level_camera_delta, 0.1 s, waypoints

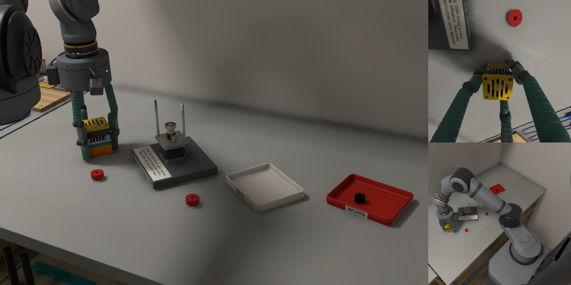R -264 517 1015, 1 100 0, -37 0 -93, 60. Base. Camera 535, -1 46 89, 100 3 0

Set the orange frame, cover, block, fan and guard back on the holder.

R501499500500499501490 B500500500
